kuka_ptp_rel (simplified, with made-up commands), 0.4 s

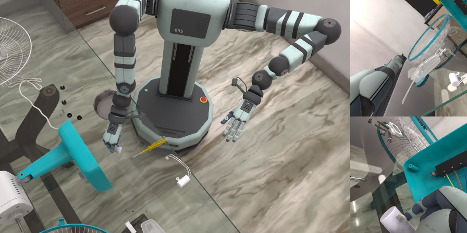R joints 122 -1 5 105 14 28 15, 575 -208 18, 15 -2 -99, 97 -20 15, 11, tips 13 23 104, 12 55 105, 6 38 53, -8 36 47. L joints 140 69 35 133 22 25 -64, 495 208 171, 36 -15 -92, -85 35 -39, 24, tips 47 -87 62, 23 -122 80, 4 -125 90, -15 -121 82. Torso joints 637. Camera 1059 -27 1133, -51 3 -86, -13 99 11

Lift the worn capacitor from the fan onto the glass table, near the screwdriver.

R: GRIP(0.0)
R: SET_thumb({thumb_x 0.2, thumb_y -3.1, thumb_z 1.8})
R: SET_index({index_x 0.0, index_y 2.5, index_z 1.3})
L: GRIP(24.6)
